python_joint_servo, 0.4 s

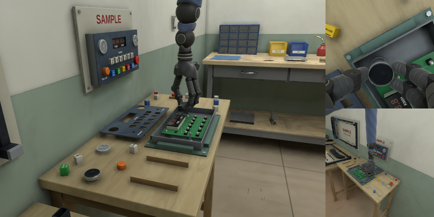R joints 0 125 -81 119 -7 7 22, 141 -809 70, 0 2 -100, 30 95 2, 34, tips 0 -29 176, 15 28 178, -15 28 178. Torso joints 813. Base. Camera 1023 -329 404, -78 -53 -34, -55 83 -2
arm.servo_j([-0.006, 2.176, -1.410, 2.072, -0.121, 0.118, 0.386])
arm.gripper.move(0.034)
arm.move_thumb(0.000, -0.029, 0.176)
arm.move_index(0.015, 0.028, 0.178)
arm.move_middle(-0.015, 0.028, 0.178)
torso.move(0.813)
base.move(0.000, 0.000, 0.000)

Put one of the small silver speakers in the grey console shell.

arm.servo_j([-0.009, 2.166, -1.409, 2.057, -0.124, 0.132, 0.384])
arm.gripper.move(0.019)
arm.move_thumb(0.000, -0.016, 0.173)
arm.move_index(0.015, 0.018, 0.176)
arm.move_middle(-0.015, 0.018, 0.176)
